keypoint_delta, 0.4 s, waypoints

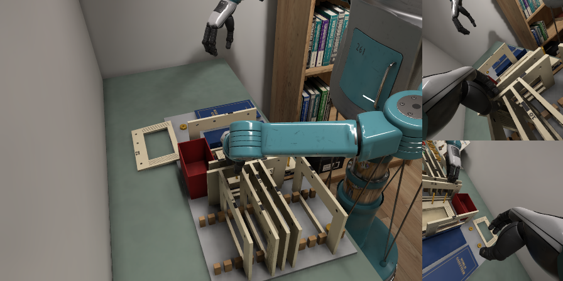R 6 436 979, 0 100 0, -76 0 -65, 45, tips 15 17 124, 24 77 125, 6 77 126. L 27 578 603, -3 99 12, 26 12 -96, 17, tips 15 -31 125, 24 -62 125, 7 -63 125. Base. Camera 748, -3 64 77, 100 5 0

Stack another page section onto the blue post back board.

R500500500504501502497501497t499500500m500500500 L501513502496498510501500490t500494500i500504500m500506500 B500500500
